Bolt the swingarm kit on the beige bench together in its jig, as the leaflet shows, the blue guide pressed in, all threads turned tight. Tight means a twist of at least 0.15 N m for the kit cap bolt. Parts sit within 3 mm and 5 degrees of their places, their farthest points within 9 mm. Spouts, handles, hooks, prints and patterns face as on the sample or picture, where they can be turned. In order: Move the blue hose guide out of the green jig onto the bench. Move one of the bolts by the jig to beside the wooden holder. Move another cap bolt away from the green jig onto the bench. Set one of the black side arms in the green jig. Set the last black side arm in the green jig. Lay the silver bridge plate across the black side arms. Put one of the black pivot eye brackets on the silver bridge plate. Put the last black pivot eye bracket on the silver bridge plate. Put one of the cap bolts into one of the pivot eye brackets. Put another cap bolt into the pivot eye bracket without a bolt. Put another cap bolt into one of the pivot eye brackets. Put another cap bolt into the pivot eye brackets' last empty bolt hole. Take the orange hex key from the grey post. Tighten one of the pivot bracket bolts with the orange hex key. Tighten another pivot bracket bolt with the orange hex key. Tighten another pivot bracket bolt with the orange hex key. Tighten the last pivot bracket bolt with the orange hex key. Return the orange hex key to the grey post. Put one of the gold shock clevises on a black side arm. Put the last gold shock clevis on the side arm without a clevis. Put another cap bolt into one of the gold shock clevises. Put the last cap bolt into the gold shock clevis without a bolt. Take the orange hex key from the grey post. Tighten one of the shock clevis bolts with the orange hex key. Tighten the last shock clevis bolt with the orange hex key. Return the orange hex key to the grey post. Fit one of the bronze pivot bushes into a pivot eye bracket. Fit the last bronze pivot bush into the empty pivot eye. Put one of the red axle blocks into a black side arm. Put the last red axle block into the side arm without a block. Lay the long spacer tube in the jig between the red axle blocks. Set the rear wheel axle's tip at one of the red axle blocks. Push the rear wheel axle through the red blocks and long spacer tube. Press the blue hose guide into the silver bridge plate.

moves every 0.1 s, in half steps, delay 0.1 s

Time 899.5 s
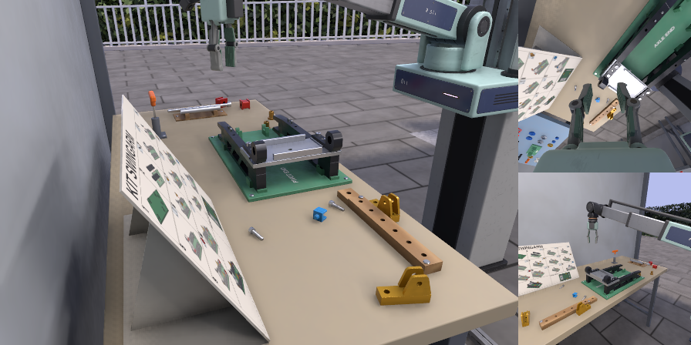C525 R484533466500600500550500587042e503482480

R582512390499478499500
R584514392497478500500
R584516392497478500500
R583518393500478500500
R583520393500480500500
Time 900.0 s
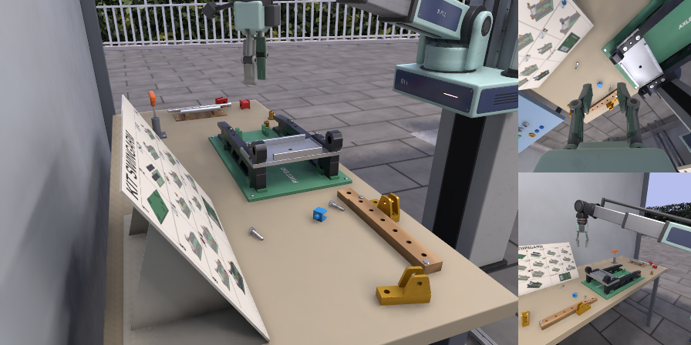C525 R502536442500600499534501594042e519485460

R581524395500480500500
R581526395500480500500
R581528395500480500500
R581532395500480500500
R581534395499480499500
